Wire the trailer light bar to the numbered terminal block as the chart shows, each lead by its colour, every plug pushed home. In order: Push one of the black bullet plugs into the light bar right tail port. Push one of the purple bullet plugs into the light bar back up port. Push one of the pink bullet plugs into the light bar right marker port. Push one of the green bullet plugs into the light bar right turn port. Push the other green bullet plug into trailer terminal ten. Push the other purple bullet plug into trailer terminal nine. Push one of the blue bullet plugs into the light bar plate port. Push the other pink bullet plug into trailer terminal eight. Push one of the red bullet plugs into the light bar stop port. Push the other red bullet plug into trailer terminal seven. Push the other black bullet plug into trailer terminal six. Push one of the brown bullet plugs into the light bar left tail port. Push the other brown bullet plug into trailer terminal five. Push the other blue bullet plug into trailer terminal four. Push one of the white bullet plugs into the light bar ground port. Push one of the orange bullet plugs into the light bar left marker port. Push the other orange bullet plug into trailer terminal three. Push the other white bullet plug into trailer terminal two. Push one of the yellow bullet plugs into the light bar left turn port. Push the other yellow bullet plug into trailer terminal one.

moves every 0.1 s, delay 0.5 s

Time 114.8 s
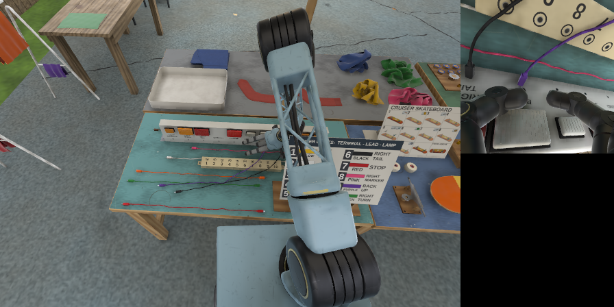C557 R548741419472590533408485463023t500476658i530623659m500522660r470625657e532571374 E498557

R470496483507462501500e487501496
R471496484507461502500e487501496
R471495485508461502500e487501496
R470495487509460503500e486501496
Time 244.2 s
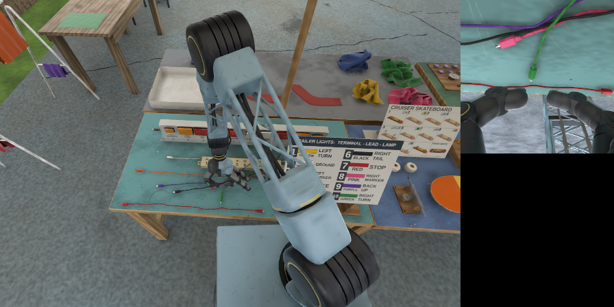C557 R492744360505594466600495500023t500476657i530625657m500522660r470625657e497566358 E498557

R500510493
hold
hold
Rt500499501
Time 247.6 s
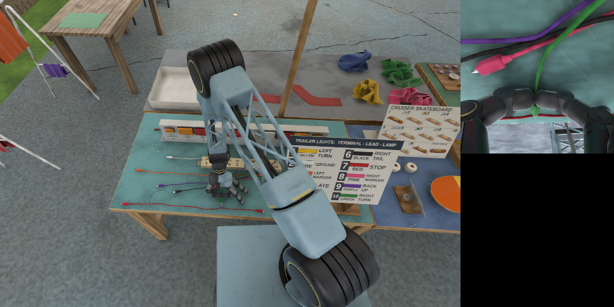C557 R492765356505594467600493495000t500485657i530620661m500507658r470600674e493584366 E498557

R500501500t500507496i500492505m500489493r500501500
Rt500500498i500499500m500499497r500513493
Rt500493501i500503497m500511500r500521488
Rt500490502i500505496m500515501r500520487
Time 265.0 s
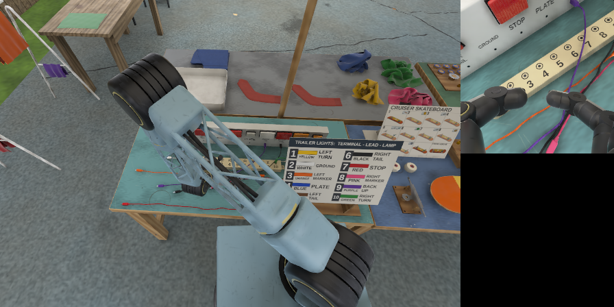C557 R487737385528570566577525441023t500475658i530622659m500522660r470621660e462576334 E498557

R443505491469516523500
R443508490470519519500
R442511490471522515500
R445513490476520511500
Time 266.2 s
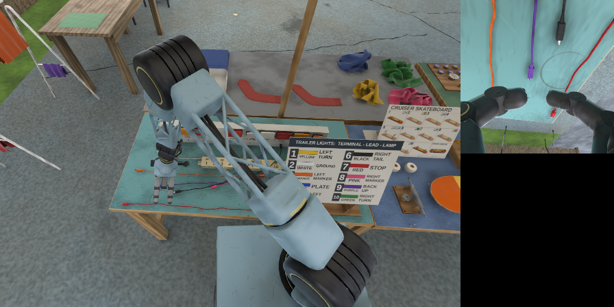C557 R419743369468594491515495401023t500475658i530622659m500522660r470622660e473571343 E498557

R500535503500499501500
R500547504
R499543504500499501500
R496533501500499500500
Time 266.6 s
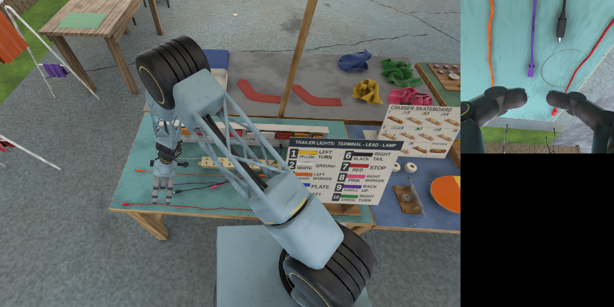C557 R419744369467594491515495401023t500475658i530622659m500522660r470622660e474572344 E498557

R493521499
R493510499
hold
Ri500502498
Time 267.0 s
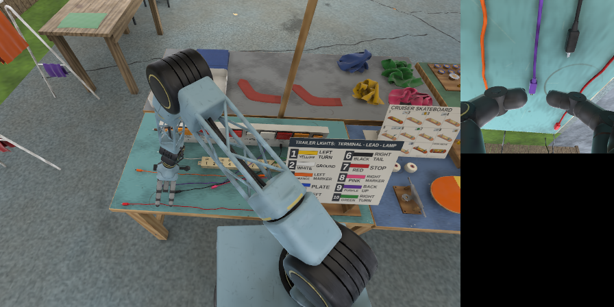C557 R419757370467594490516495401023t500475658i530622659m500522660r470622660e474582350 E498557

hold
Ri500503497
hold
R499501500t500501500i500503496
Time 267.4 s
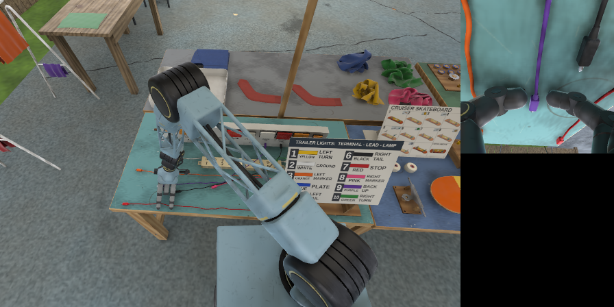C557 R417765370467594489517495402023t500475657i530623659m500522660r470622660e472591353 E498557

R499502500
R499502499i500504496
R499503499t500500501i500504495
Ri500504495
Rt500503501i500502498m500497500r500503497
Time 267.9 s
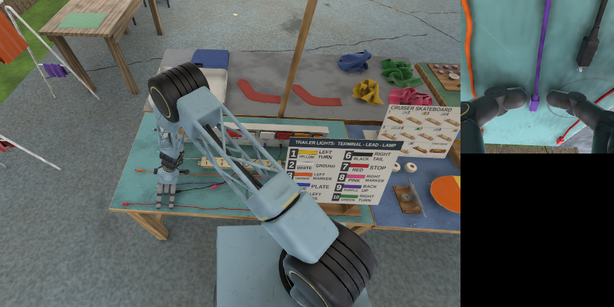C557 R417765370467594489517495402023t500475658i530623659m500522660r470622660e472591352 E498557

Rt500504501m500495500
Ri500501499
R500502499500500501500t500503501m500495500
Rt500503501m500495500
Rt500503501m500495500
Rt500503500m500495500
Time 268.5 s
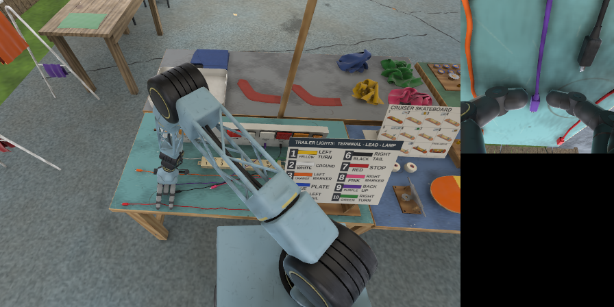C557 R416765370467594490517495402021t500477657i530624658m500521660r470621660e471592352 E498557

R499503499t500504500m500495500
Rt500504500m500495500
Rt500499500m500499499
Rt500503498i500499500m500493496r500502498
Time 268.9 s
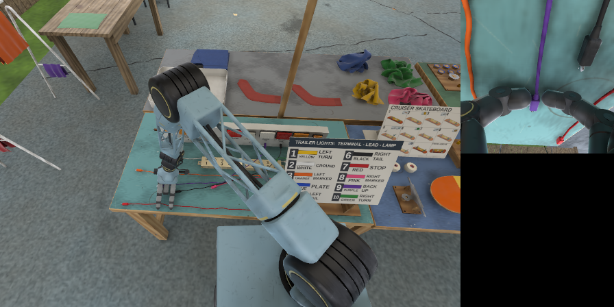C557 R416765370467594489517495402011t500481657i530623658m500515660r470621661e472592353 E498557

Rt500507496i500496504m500487492r500499501
R499503499t500509496i500492507m500484491r500495504
Ri500490508r500493505
Rr500492506
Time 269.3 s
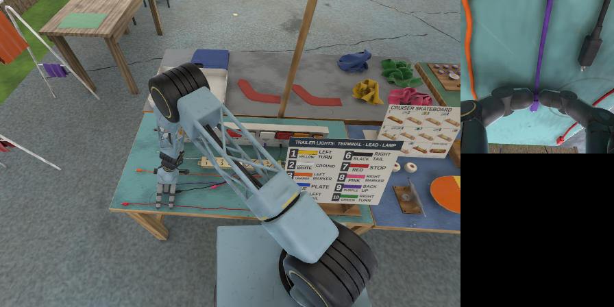C557 R416765370467594489517495402004t500483658i530623658m500511661r470621661e471592353 E498557

Rt500510495i500490508m500484490r500492505
Ri500492507r500492505
hold
Ri500490508r500493504
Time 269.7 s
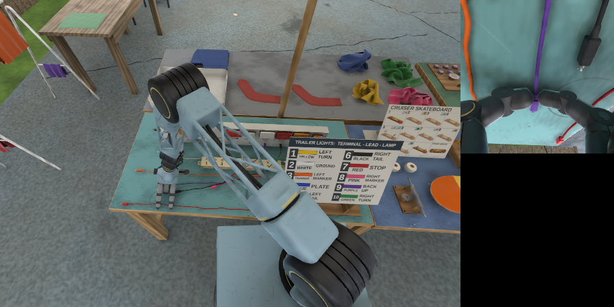C557 R416765370467594489517494402004t500483657i530622659m500511660r470617664e471592353 E498557

R500498500500500500500i500489508r500493504
R500488500502500501500
R502475500i500490507m500483490r500496502
R514459498t500509496i500492505m500485492
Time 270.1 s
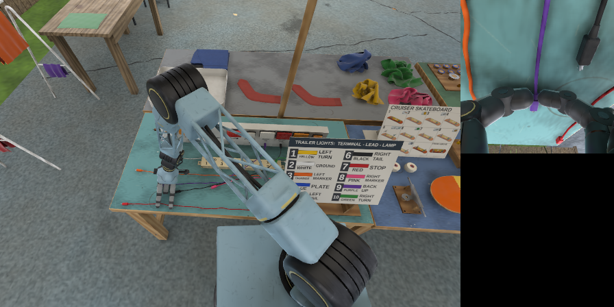C557 R416765370467594488517493402004t500483657i530620661m500511661r470607670e471592352 E498557

R527447494t500506497i500492505m500490494r500497501
R539444493i500493504m500491494
R548447492i500495503m500489494r500498501
R557455494t500507496i500497502m500488493r500498501
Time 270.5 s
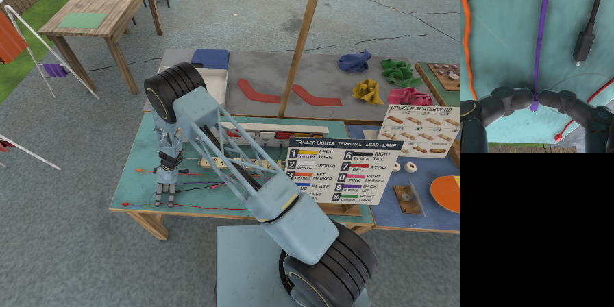C557 R417762370467594488517494402004t500483658i530611668m500511661r470600674e471590351 E498557

R564464495t500508496i500497501m500486492
R569473496t500509495i500499500m500485491
R571478498t500510494m500484489
R572480498i500497501m500484490
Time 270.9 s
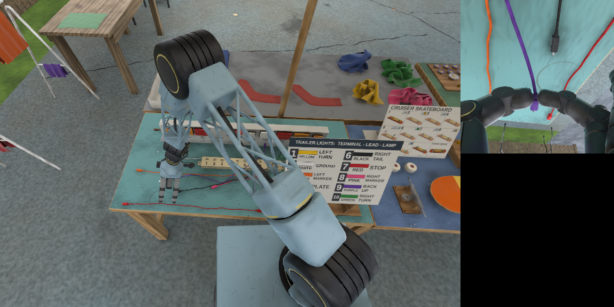C557 R428742368466594490517496402004t500483658i530603673m500510661r470597676e481571351 E498557

R572480499499501499500
R571481498500504497500i500496502
R570481499501507495500
R570481501506505490500
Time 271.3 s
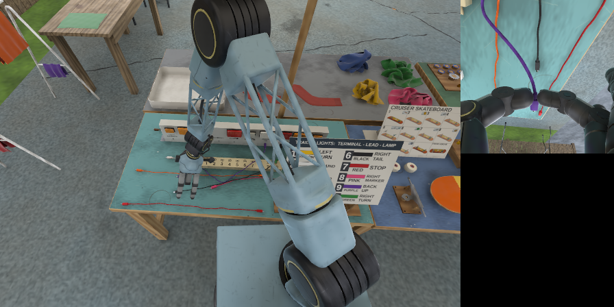C557 R453728366466594490517496401004t500483658i530600674m500510661r470595676e502554352 E498557

R569481505512501485500
R567482511517497480500
R566484517520494476500e523482484
R564486526521491472500e497488486
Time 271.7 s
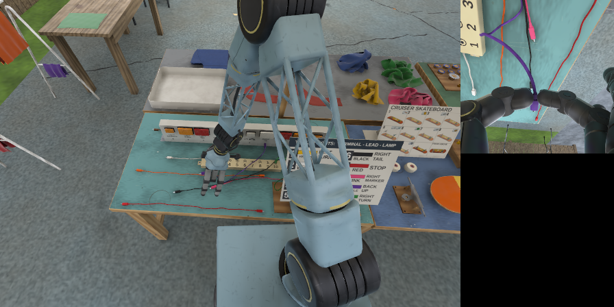C557 R481720366468594492513496401004t500483658i530596676m500510661r470595676e522544353 E498557

R558488531522488468500e476497493
R555492536521488465500
R555496539519488464500
R549505539515489466500
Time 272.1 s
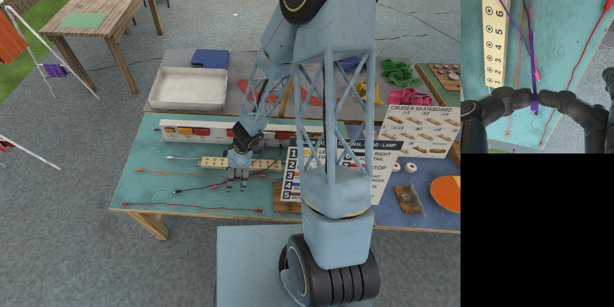C557 R509712369488599510514511402004t500483658i530596676m500510661r470595676e538533346 E498557

R540513536512491469500
R532520532510492473500
R523527525507493476500
R516533519505493479500
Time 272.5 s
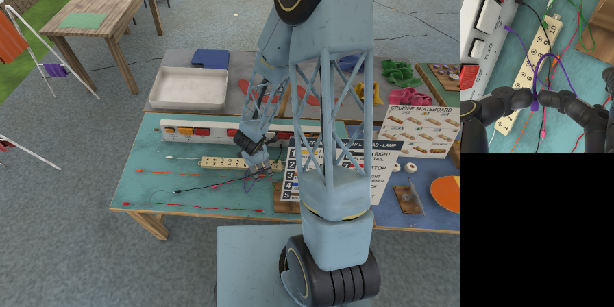C557 R534708383523590538538527412004t500483658i530596676m500510661r470595676e535531343 E498557

R511536516504493481500
R507538513504493483500
R502541507503492485500e472569523
R498544503502491485500e476571520
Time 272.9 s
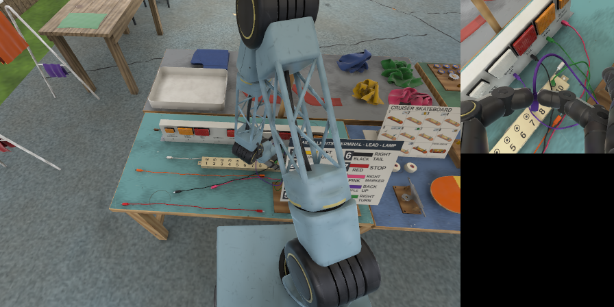C557 R550713396548569554559520422004t500483658i530596676m500510661r470595676e521547355 E498557

R498544502501492487500e485567518
R498542502501495491500
R499533501500497495500
R499519500
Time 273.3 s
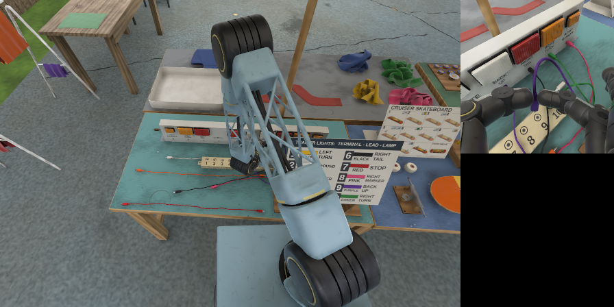C557 R554727402558553562570507429004t500483658i530596676m500510661r470595676e508571367 E498557

R500505500500499500500t500510495i500499500r500499500
R500500500t500508496i500498500m500488493
Rt500506497m500491495r500499500
hold
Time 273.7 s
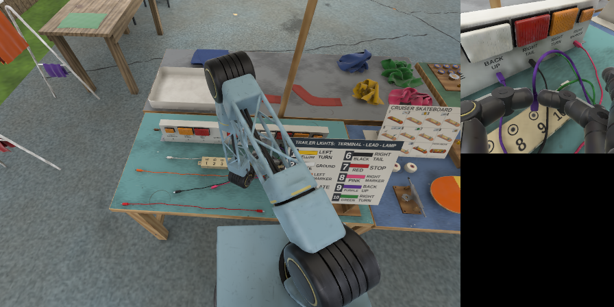C557 R554743403559543568576497435004t500483658i530596676m500510661r470595676e501597374 E498557

R500502499503500499500
R501503498507501498500i500501500
R501505498510501497500m500490495r500501500
R500503498510501496500m500491495
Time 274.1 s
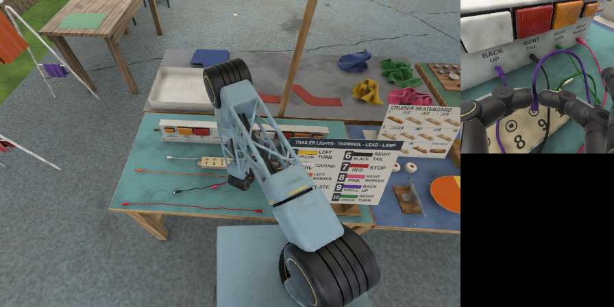C557 R554746403559543568577496436004t500483659i530594676m500510661r470594677e500603375 E498557

R500503498507501497500m500490495
R500502499m500491495
R501502500
R501502500
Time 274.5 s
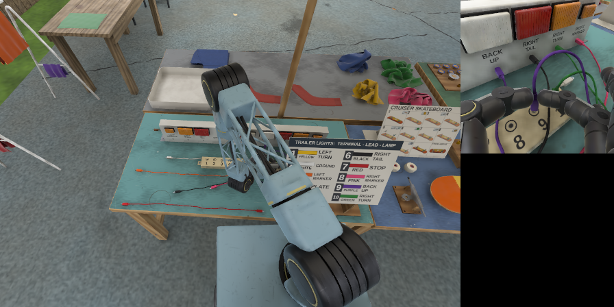C557 R554747403560538570576499435004t500483659i530594676m500510661r470594677e498606374 E498557

R500503500
R500503500
hold
R500502500
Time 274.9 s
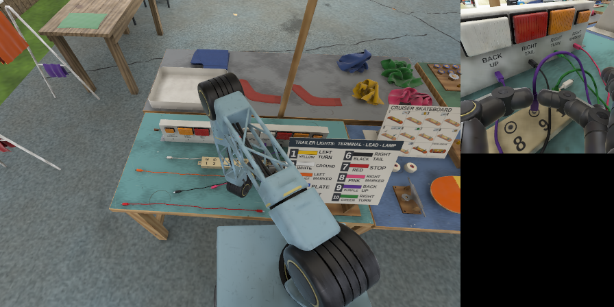C557 R554748403562530572576501435004t500483659i530594676m500510661r470595676e495614374 E498557

R500503500
R500504500m500490494
Rt500508496m500489493
Rm500487492
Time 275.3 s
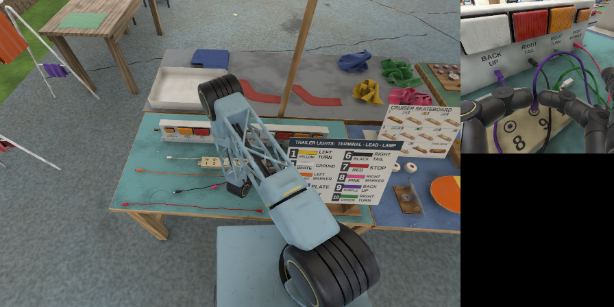C557 R554749403562530572576501435004t500483659i530594676m500510661r470595676e495615374 E498557

R500503500t500510495m500486491
Rt500510494m500484490
R501504500t500511493m500483489
R501503500
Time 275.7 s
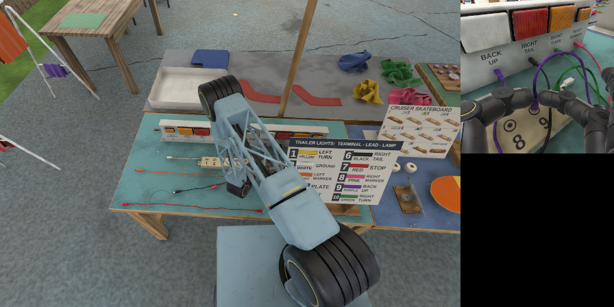C557 R554749403562530572576501435004t500483659i530594676m500510661r470595676e495616374 E498557

R501503500t500511494
R500503500
R500504500
hold
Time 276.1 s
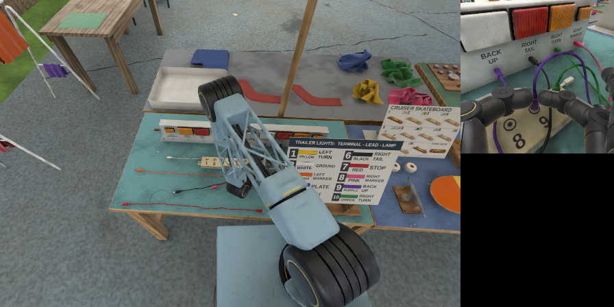C557 R554750403562530572576501435004t500483659i530594676m500510661r470595676e495616374 E498557

hold
hold
hold
R501503501
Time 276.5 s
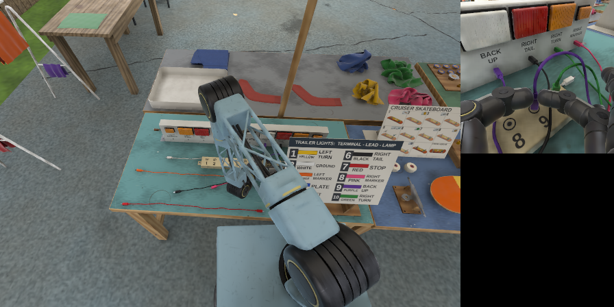C557 R554750403562530572576502435004t500483659i530594676m500510661r470595676e495617374 E498557

hold
R501504501
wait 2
R501504500
hold
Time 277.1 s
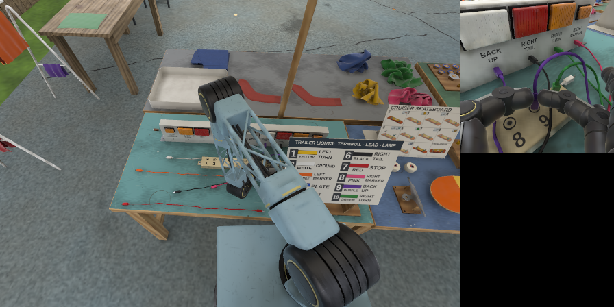C557 R554750403562530572576502435003t500483658i530594676m500510661r470595676e495617374 E498557

hold
hold
R502504502
R502504503
R503504504
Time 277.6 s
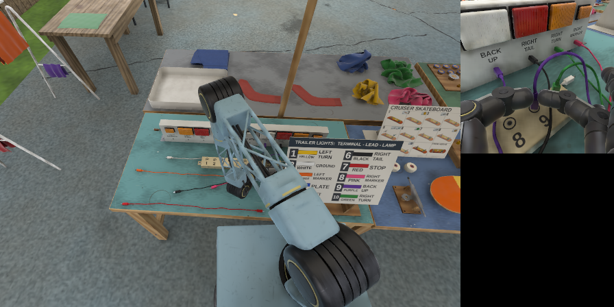C557 R554750403562530572576502435004t500483659i530594676m500510661r470595676e495617374 E498557

hold
R503503501
R503503499
R502504498
R500504497
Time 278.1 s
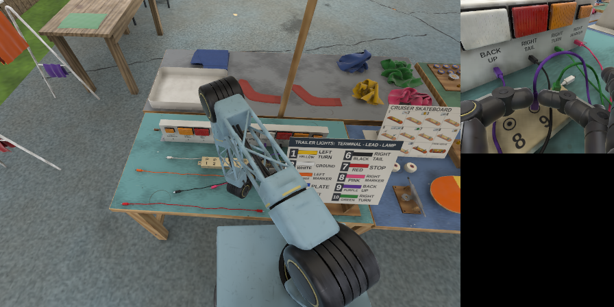C557 R554751403562530572576501435004t500483659i530594676m500510661r470595676e495617375 E498557

R498504498
R497503500
R498504502
R500504504
